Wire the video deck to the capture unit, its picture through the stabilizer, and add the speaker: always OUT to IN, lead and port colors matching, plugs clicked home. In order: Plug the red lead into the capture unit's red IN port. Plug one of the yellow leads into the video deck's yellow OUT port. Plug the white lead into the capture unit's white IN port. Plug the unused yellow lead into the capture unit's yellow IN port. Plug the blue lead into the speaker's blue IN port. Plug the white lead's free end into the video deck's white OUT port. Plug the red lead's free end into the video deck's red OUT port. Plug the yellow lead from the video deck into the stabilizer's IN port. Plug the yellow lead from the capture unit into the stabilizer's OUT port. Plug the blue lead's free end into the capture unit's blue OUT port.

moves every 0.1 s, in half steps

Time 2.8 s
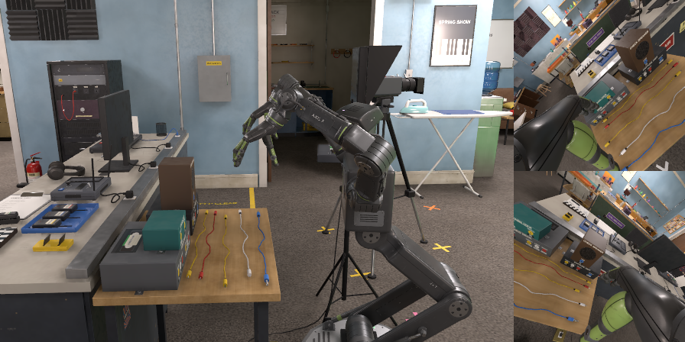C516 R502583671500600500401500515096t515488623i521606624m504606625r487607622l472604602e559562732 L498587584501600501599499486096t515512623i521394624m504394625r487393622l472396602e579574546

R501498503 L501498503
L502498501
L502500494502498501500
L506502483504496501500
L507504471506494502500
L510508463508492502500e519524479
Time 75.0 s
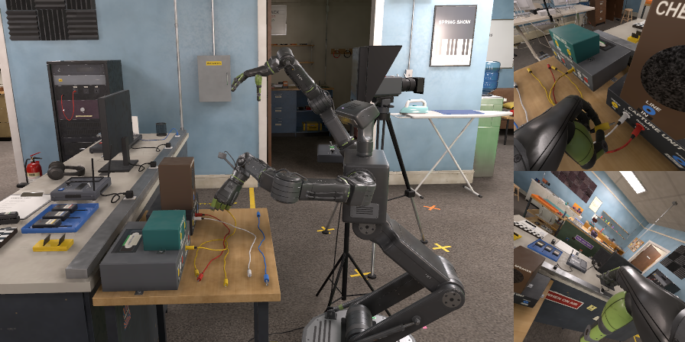C516 R488546723467594507408466519096t515488623i521606624m504606625r487607622l472604602e571559752 L457652654460584538537477590000t518465606i518444608m507455562r490457556l478458551e522610592

L476532476504462493500
L475534481506464496500
L473538485506464496500
L473540491504464495500e481514540
L477534494504470495500
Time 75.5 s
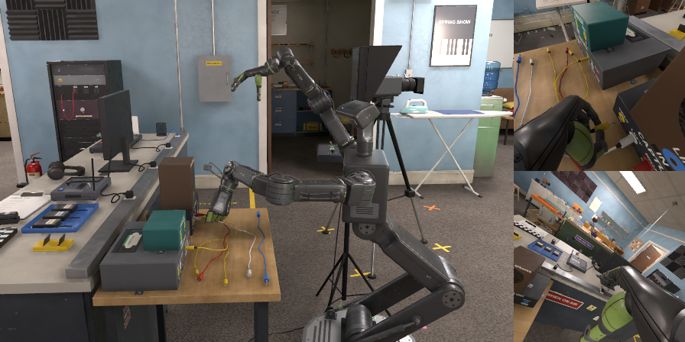C516 R488546723467594507408466519096t515488623i521606624m504606625r487607622l472604602e571559752 L449662650454585527504472596000t518465606i518444608m507455562r490457556l478458551e518615600

L482528498503482497500
L490516499500492500500
L496504501
L500498500500500500500
hold
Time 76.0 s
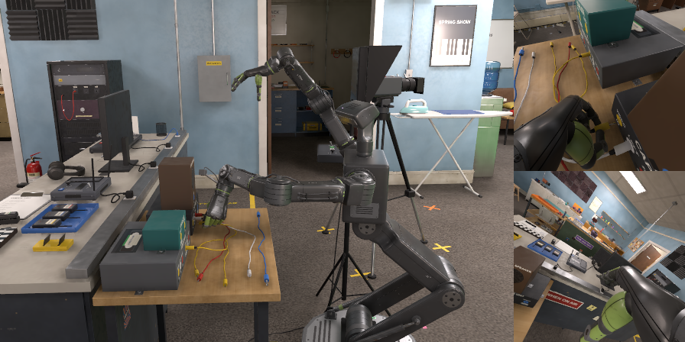C516 R488546723467594507408466519096t515488623i521606624m504606625r487607622l472604602e571559752 L446666649453585525498471596000t518465606i518444608m507455562r490457556l478458551e516617603

hold
L496494499501500496500
L492492498500500494500
L492494499
L491496501
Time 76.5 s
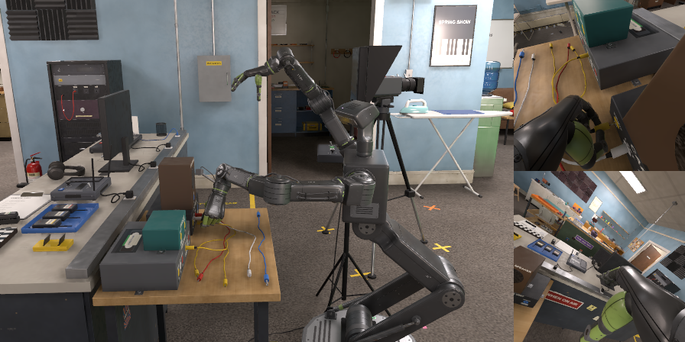C516 R488546723467594507408466519096t515488623i521606624m504606625r487607622l472604602e571559752 L444665649456586525497471596000t518465606i518444608m507455562r490457556l478458551e516617605

L493496502500500500500
L496496501
hold
L497498501
hold
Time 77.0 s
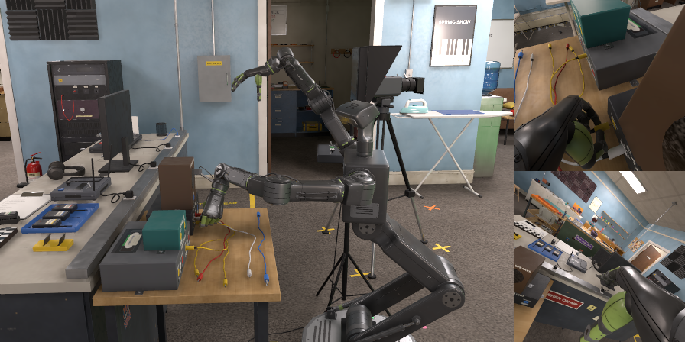C516 R488546723466594507408466519096t515488623i521606624m504606625r487607622l472604602e571559752 L443665649456586525497471596000t517465606i518444608m507455562r490457556l478458551e515617606

Lt503483490i504517489
Lt503480488i504520487
Lt503478485i505522484
Lt504475483i506524482
Lt504473480i506526479
L497496501t505472479i507527478
L493496502499498508500
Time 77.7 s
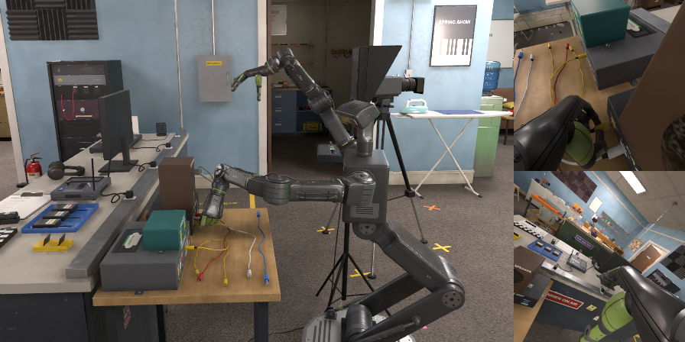C516 R488546723467594507408466519096t515488623i521606624m504606625r487607622l472604602e571559752 L443665649456586525497471596000t517464606i518443608m507455562r490457556l478458551e515617606

L489496503499494516500i507527477
L487496502499496515500
L485494501499498508500
L481492500
L479494501
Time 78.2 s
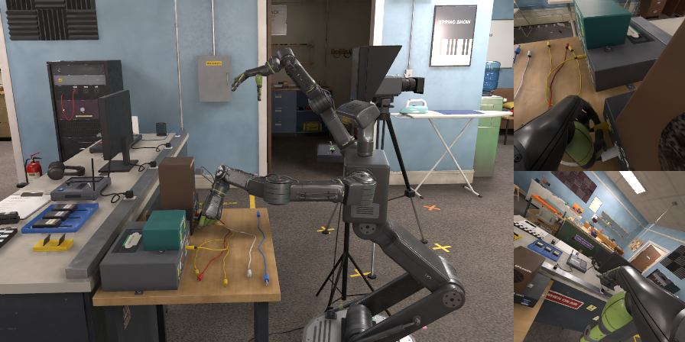C516 R488546723466594507408466519096t515488623i521606624m504606625r487607622l472604602e571559752 L440665649448583523496471596000t517463606i518443609m507455562r490457556l478458551e515618607

hold
hold
hold
L494496500
L503496499
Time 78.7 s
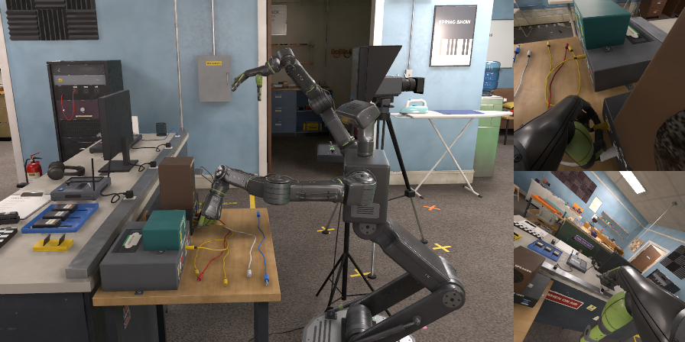C516 R488546723466594507408466519096t515488623i521606624m504606625r487607622l472604602e571559752 L440665649448582523496471596000t516463606i518442609m507455562r490457556l478458551e515618607

L506496500
L506496500
hold
Lt504476483i506525481
Lt503480486i505522484m500499498r500499498l500499499
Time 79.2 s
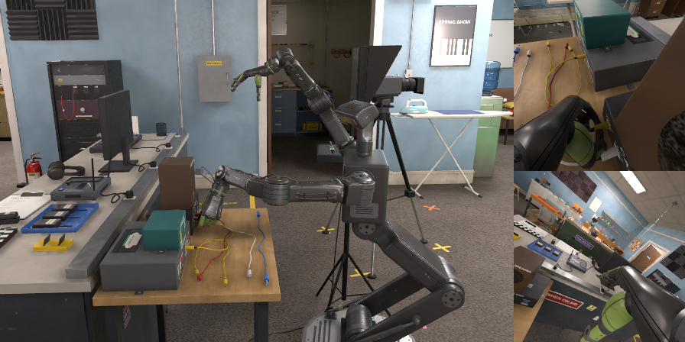C516 R488546723467594507408466519096t515488623i521606624m504606625r487607622l472604602e571559752 L440665649448582523497471596000t517463606i518443609m506455562r490457556l478458551e515618606

Lt502484490i504519488
Lt501487492i503515491m500500499r500499499
Lt500495498i501506498m500501501r500500501l500501501
Lt500501500i500499500r500501501
Lt500503500i499497500m500500501
Lt500504499i499495499
Lt500510501i499490498m500501506r500502503l500500503
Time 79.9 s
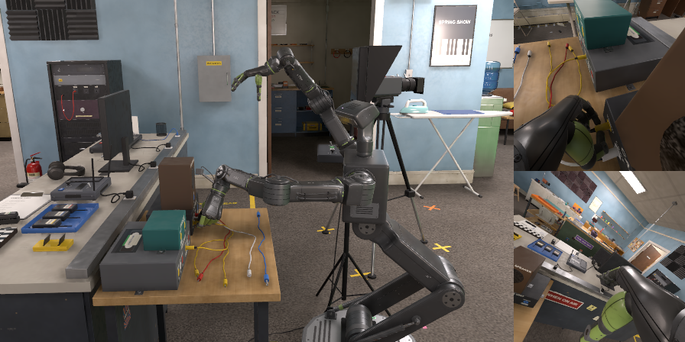C516 R488546723467594507408466519096t515488623i521606624m504606625r487607622l472604602e571559752 L441665649448582523496471596005t517467606i518439609m507455562r490457555l477458551e515618606

Lt500507501i499492499m500502507r500502506l501501504
Lt500503500i500496500m500502508r500501504l501502506
L502496501m500500506r500501506l501501503
L505486497i500501500m500499505
L512474495r500500504l500500502e505482491
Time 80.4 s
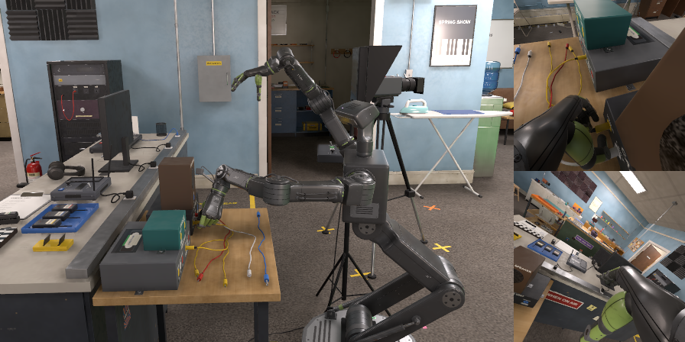C516 R488546723467594507408466519096t515488623i521606624m504606625r487607622l472604602e571559752 L441664649448582523497471596014t517474607i517432608m507457573r490460564l478460556e515617606

L530470499499504502500r500500502
L546474507499510502500
L553476511497520503500r500500501l501500501
L554478515494530504500
L553482519494536504500
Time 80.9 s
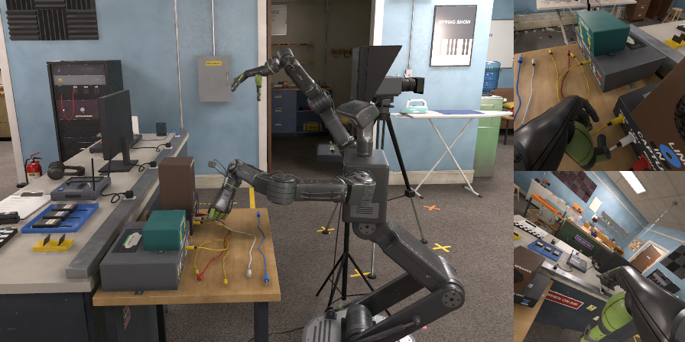C516 R488546723467594507408466519096t515488623i521606624m504606625r487607622l472604602e571559753 L452657650449581528511473596014t517473606i517433608m507456574r490460566l479460559e519613597

L549484522494536504500l500501501
L548486526494534504500e514490475
L548488528494534504500e513490479
L547488530494536504500e513492479
L547490530494536504500
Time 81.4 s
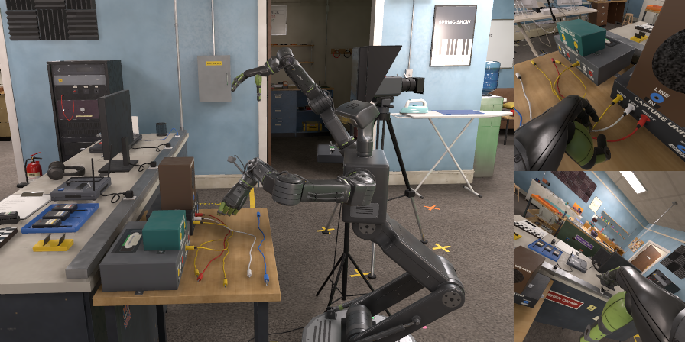C516 R488546723467594507408466519096t515488623i521606624m504606625r487607622l472604602e571559753 L466654658457581540544480588014t517473606i517433608m507456574r490460566l478461560e523611590

L546492532494536504500
L545494536494536504500
L545496538494536504500
L545496538494536504500
L545498538494536504500
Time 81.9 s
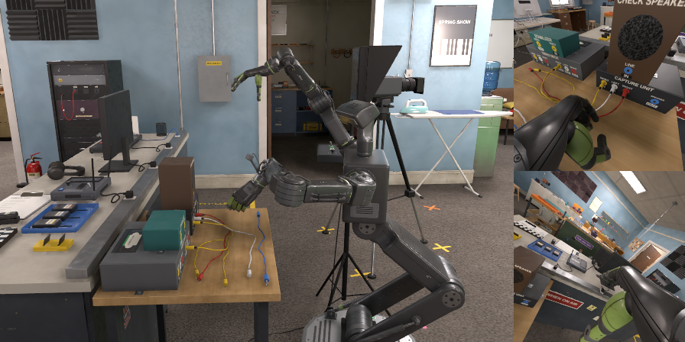C516 R488546723467594507408466519096t515488623i521606624m504606625r487607622l472604602e571559753 L477653666468582548569486571014t517473606i517433608m507456574r490460566l478461560e525611587

L542502539494536504500e503494499
L540504538494534504500
L540506540494534504500
L540510540494536504500
L540512540494536506500
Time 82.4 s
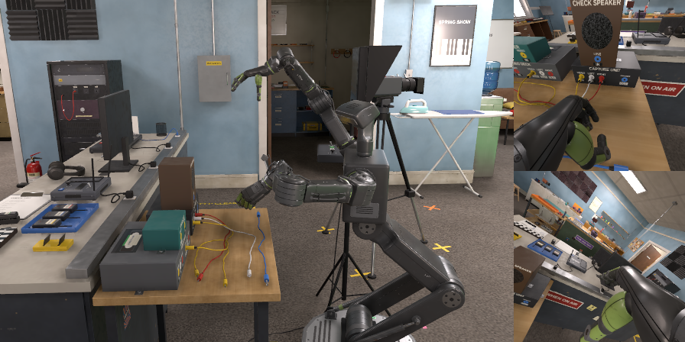C516 R488546723467594507408466519096t515488623i521606624m504606625r487607622l472604602e571559753 L489655677482584552591493542014t517473606i517433608m507456574r490460566l478461560e525611587

L536516539494536506500
L534520538494536504500
L531528535494534504500
L526534530494532504500e496510507
L518538521495526503500
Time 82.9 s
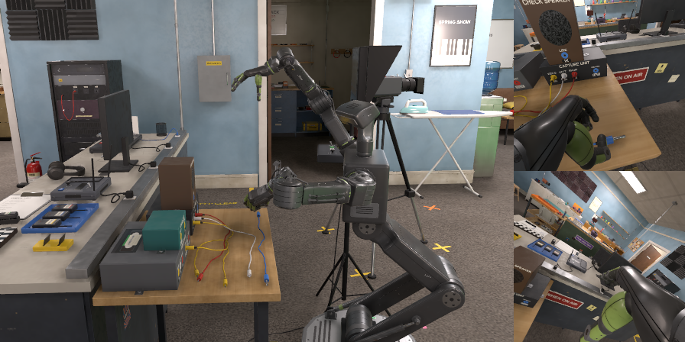C516 R488546723467594507408466519096t515488623i521606624m504606625r487607622l472604602e571559752 L498663687495586551599499511014t517473606i517433608m507456574r490460566l478461560e523614589

L509532511497516501500
L504522506
L502510501
L502502501
hold
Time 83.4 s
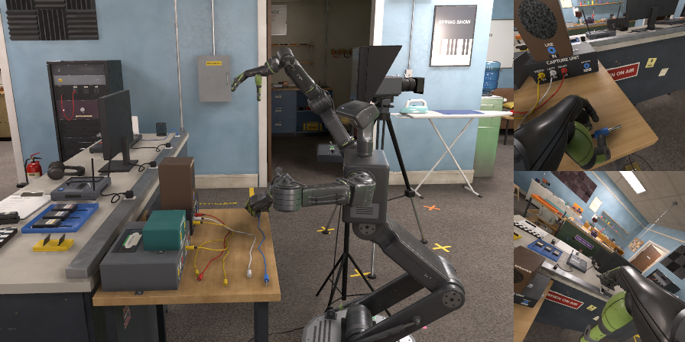C516 R488546723467594507408466519096t515488623i521606624m504606625r487607622l472604602e571560752 L499668688498587550600500504014t517473606i517433608m507456574r490460566l478461560e523617589

L502498501
hold
L502500501
L503506499
L504512495
L503516497
L503516499
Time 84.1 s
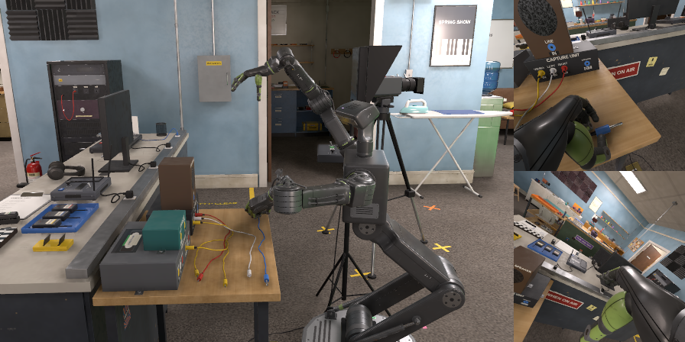C516 R488546723467594507408466519096t515488623i521606624m504606625r487607622l472604602e571560752 L500671688498587550600500504014t517473606i517433608m507456574r490460566l478461560e523619588

L502514501
L501512503
L501506503
L502502501
hold
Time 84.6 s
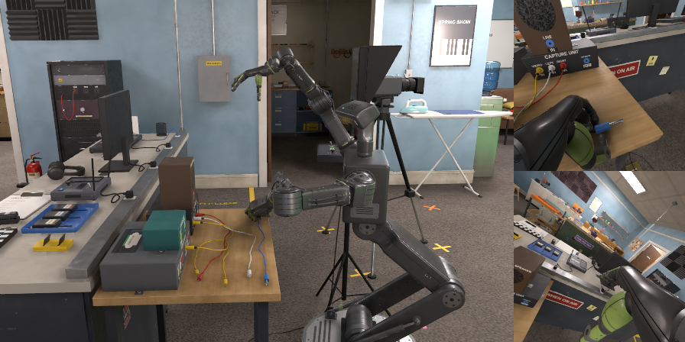C516 R488546723467594507408466519096t515488623i521606624m504606625r487607622l472604602e571560752 L500673688498587550600500504014t518473606i517433608m507456574r490460566l478461560e522621588

hold
Lt500495500i501505500
hold
Li501505500
Li500505500
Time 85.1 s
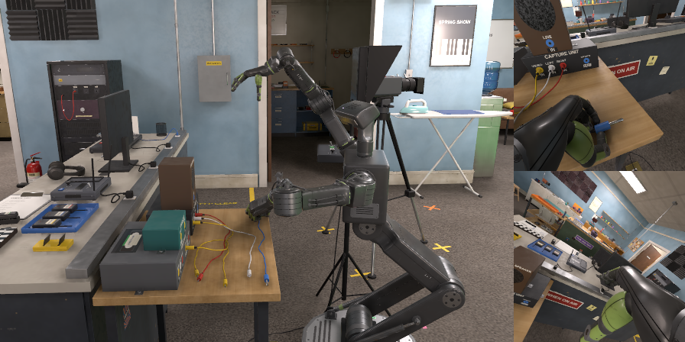C516 R488546723467594507408466519096t515488623i521606624m504606625r487607622l472604602e571560752 L500673688498587550600500504007t518469606i518438608m507456574r490460566l478461560e523621588

Li500505500
Lt499498500i500505500
Lt500498499i501503499
Lt501485493i503514492m500500498r500499498l501500498
Lt503475485i505522484m500500497r500500497
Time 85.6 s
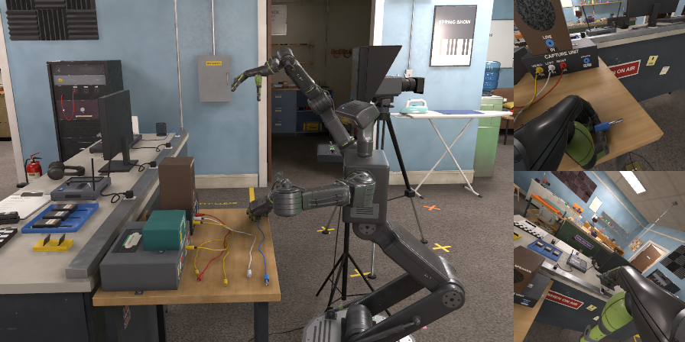C516 R488546723467594507408466519096t515488623i521606624m504606625r487607622l472604602e571560752 L500674688498587550600500504002t518467605i519443607m507456573r490459565l479461558e522621589

Lt503472481i506525480m500500497r500500497l501500497
Li506525481m500500497r500500497
L502492501t503472482m500500497r500500497l501500497
L502484501m500500497r500500497
L500470500499494502500t503474482i506525481m500500497r500500497l500500498
